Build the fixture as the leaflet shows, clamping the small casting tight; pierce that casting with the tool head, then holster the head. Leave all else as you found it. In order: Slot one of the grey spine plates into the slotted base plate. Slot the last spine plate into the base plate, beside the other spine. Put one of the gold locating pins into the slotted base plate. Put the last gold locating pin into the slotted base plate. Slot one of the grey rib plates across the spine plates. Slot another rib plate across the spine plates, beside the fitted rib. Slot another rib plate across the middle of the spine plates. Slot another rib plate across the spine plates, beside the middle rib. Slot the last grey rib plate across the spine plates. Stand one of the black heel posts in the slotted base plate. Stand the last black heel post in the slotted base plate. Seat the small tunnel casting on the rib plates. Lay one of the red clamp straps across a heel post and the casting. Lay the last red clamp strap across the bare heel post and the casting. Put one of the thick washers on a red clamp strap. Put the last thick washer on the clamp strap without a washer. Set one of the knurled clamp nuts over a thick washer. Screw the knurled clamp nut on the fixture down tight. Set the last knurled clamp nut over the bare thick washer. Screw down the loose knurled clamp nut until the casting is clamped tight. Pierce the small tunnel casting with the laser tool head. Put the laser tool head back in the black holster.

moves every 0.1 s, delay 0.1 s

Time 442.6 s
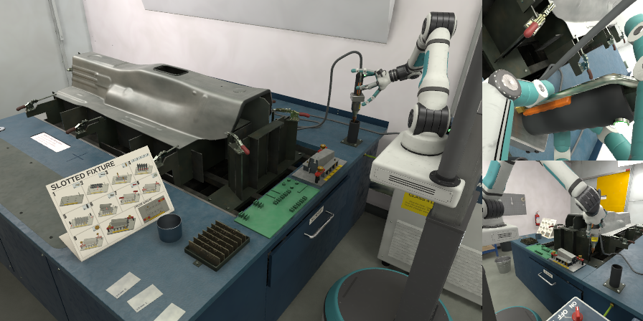C529 R648649706414542530534502594040t500473646i589471645m516523646r483523645l411471645e679560607

R517494535
R517493535t499529482r512478488
R517494535501502501500t499529482
R516495534t499529482
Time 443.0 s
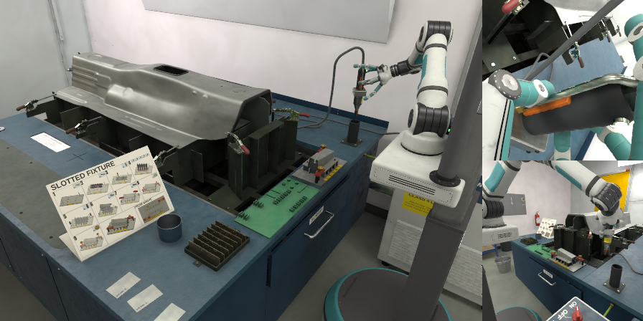C529 R655648722415542531535502594040t500473646i589471645m516523646r483523645l411471645e683569617

R513499528t499529482
R510506520500501501500t499529482
R506514511t499529482
R503520504t499529482
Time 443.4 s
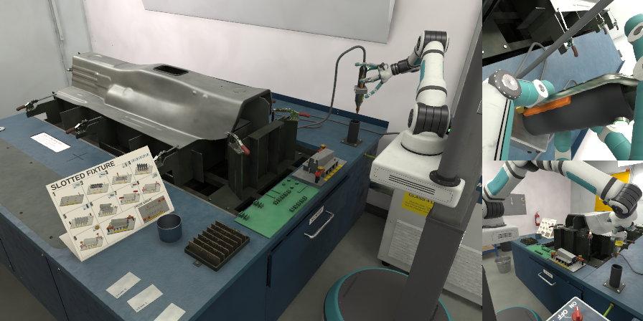C529 R660651734415542533537502593040t500473646i589471645m517522646r483523645l411471645e686580624

R501524500t499529482
R501525498t499529482
R501524498t499529482
R501521498t499529481r511478488
